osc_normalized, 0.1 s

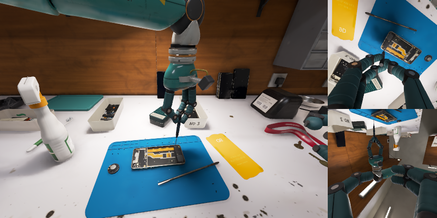R 338 -223 932, 50 87 0, -87 50 -1, 33, tips 0 -26 130, 12 25 131, -12 24 131. L 487 -45 864, 0 0 -100, -55 84 0, 0, tips 0 9 145, 12 -7 147, -12 3 143. Base. Head -1 29. Camera 198 -1 1048, 88 -1 -48, -1 -100 0

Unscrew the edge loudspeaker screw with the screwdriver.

[0.000, 0.000, 0.000, 0.000, 0.000, 0.000, 0.47, 0.000, 0.000, 0.000, 0.000, 0.000, 0.000, 0.000, 0.000, 0.000, 0.000, 0.000, 0.000, 0.000, 0.000, 0.000, 1.00, 0.000, 0.000, 0.000, 0.000, 0.000, 0.000, 0.000, 0.000, 0.000, 0.000, 0.000, 0.000, 0.000, 0.000]
